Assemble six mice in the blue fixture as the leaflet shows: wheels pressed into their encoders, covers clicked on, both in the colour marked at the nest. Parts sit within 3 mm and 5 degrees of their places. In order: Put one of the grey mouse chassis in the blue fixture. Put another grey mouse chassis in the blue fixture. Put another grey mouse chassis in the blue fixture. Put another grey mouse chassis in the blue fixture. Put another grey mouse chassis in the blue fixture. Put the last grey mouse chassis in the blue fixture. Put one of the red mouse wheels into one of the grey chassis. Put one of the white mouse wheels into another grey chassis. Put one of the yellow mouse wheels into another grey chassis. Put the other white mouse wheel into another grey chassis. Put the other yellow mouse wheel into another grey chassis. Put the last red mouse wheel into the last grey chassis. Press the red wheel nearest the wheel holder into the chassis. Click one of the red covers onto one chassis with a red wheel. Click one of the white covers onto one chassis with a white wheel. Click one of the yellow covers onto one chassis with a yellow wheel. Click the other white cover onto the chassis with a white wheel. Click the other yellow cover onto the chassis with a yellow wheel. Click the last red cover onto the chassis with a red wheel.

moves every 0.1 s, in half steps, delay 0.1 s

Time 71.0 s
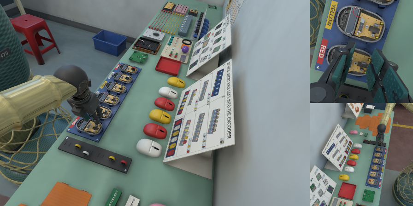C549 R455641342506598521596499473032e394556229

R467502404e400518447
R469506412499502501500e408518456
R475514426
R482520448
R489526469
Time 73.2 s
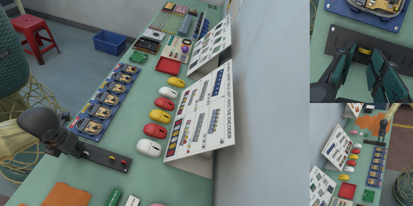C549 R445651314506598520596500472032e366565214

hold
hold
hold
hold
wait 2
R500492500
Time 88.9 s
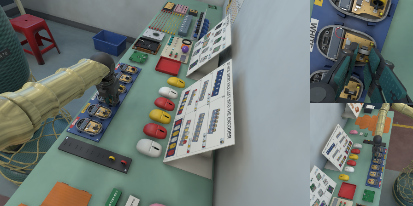C549 R468650376505598520596500472022e426559258

R500500503496500501510
R500500500
hold
hold
R501500499
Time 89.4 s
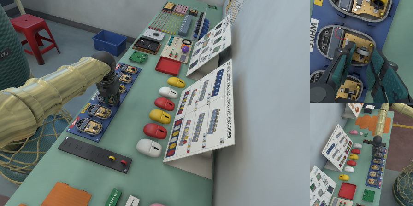C549 R468650376505598518596501472032e427558259

hold
hold
hold
R500482503
R499466499e493486496
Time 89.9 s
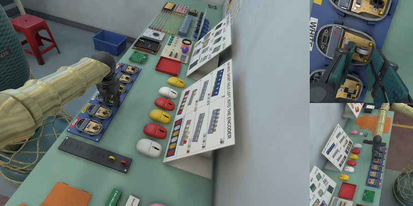C549 R468650376505598518596501472032e426558258

R502460473e478488477
R507466442
R512478418
R512490407
R513498402
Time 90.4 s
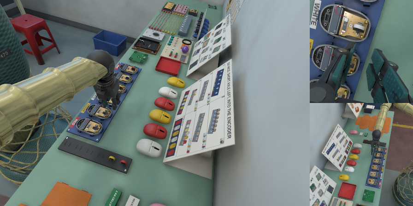C549 R470641362505598519596500472032e418555250

R515500401500500500500e437514439
R515500401501500499500e435520440
R513500402
R513498402
R513500402
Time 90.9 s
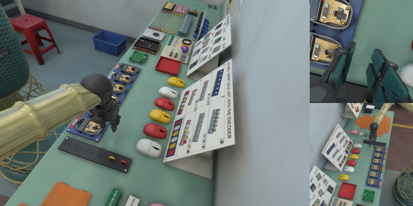C549 R474641336506598520596500472032e401558233

R515500401500500500500
R513502405
R512506412e451516470
R510512425e465522479
R507520448500500500500e479516487
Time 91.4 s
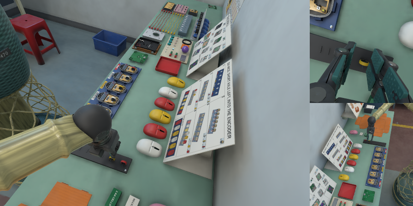C549 R477642310506598520596500473032e386561223

R506522469e490512493
R501518487e499510499
hold
hold
hold
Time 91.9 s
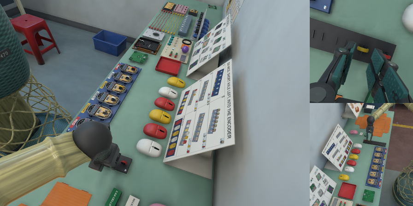C549 R478646304506598520596500473032e383564221

hold
hold
R500508500
R499518501499502499500
R499520501
R499516501
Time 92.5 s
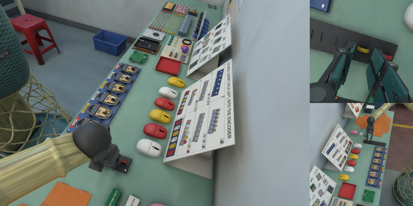C549 R478649304506598520596499472032e383565221

R500512500
R500508500
hold
hold
R500500503499500501479
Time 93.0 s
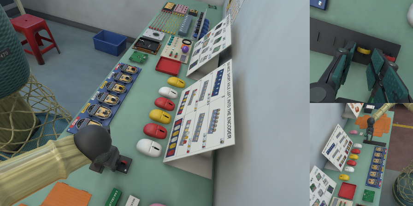C549 R478651304506598520596499472032e383566221

hold
R500498500500500500500
R500498500
hold
hold
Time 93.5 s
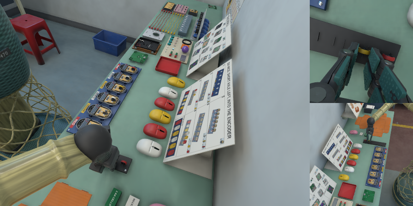C549 R478651304506598520596500472022e384565221

hold
R499492501
R499480504
R496464518
R488456540
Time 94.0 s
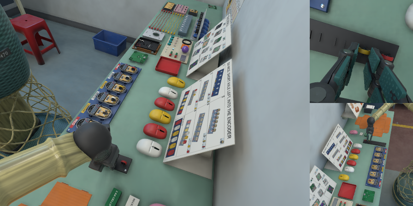C549 R478648305506598520596500472022e383565221

R478464569
R471480593
R468492602
R468498604e549494530
R467500603e551500531
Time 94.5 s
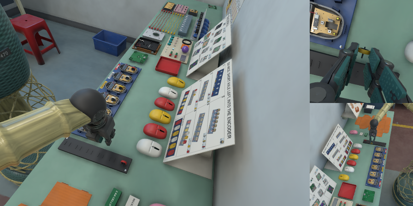C549 R471642326506598519596499472022e390559226

R467502603e556492540
R470504597e555488541
R474506585e551494540
R480514562
R486520540
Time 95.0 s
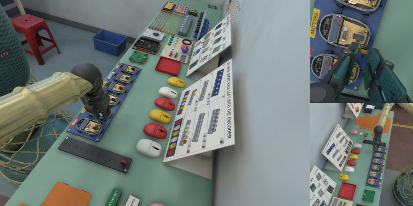C549 R463643351506598519596500472022e405557237

R494514520
hold
hold
hold
R499508499503502500500
R499516499507502499500
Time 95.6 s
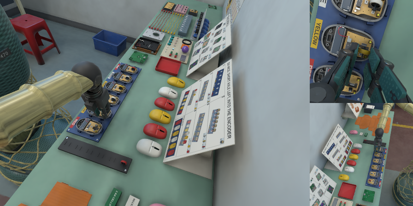C549 R462645355506598520596500472022e409558240

R499516499
R499512499
R500508500
R501506501
hold
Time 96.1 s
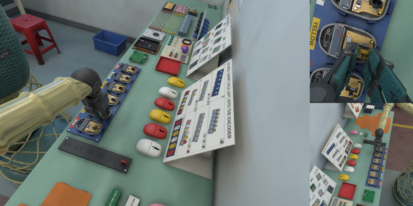C549 R462649354507597523596500471022e408561238

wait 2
R499502501
R500504503
hold
R501504504
R501504510
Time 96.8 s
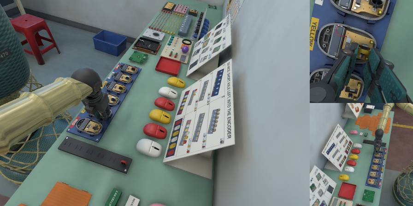C549 R462649355507597523596500471022e408561238

R503504514500498500500
R503506517501498499500
R504506518
R504504518504498499500
R506504523
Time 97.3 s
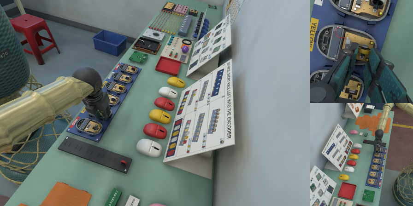C549 R462650355507597521596500471022e409560240

hold
R504504518506500497500
hold
hold
R503500511500498500500
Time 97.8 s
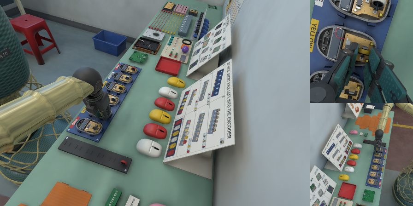C549 R462650356506597522596500472022e410560240

R501498501496496501510
R501498501497496500500
hold
R499500499
hold
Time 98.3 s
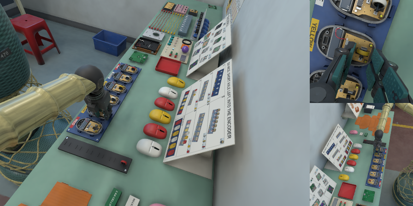C549 R463650356505598519597500474032e411559241

hold
hold
hold
R500484503
R501466499e492490494
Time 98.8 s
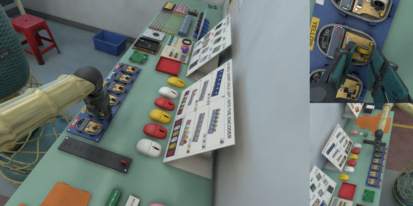C549 R462649356505598520597500474032e410559241

R513460476
R524468448500500500503
R536480425500500500503
R541490417
R544496411
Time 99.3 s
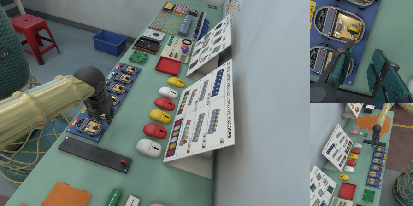C549 R468641343506598520597500474035e403557235

R544500411
R544500411500502500500e466518474
R544500411
R543500410
R542502414
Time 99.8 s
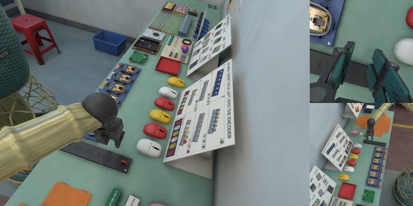C549 R480641319505598521596500474035e393560227

R539506422
R533512434
R523520455
R514524472
R506516489
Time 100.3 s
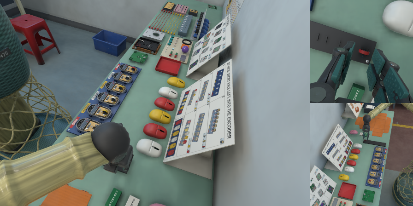C549 R489644302505598521596500474035e389563225

hold
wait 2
R500500500
hold
R500504500500502500500
R501514501500504500500
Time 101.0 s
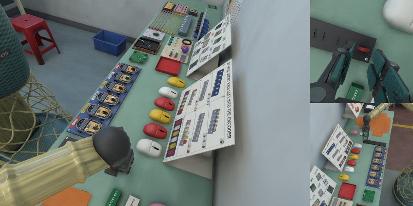C549 R489646301506598520596500474035e389564224

R500520503
R499520501
R500514500
R500508500
R499504501
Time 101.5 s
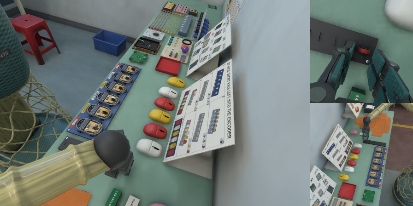C549 R489650301506598520596500472035e390565225

R499502501
hold
R501500501500500500476
hold
hold
